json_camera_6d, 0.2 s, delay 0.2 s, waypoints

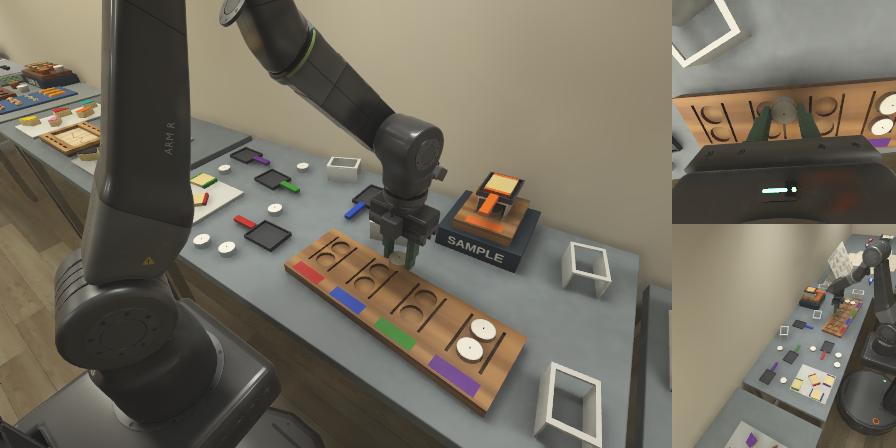R 119 61 620, 5 78 63, 73 40 -56, 37. Base. Camera 512, -5 -78 -62
{"arm": {"position": [0.119, 0.061, 0.620], "rotation": [0.684, -0.485, 0.545, 0.728, 0.402, -0.556], "gripper": 0.037}, "base": [0.000, 0.000, 0.000]}

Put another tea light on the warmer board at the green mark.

{"arm": {"position": [0.155, 0.099, 0.578], "rotation": [0.685, -0.482, 0.547, 0.727, 0.401, -0.557], "gripper": 0.034}, "base": [-0.001, 0.000, 0.000]}
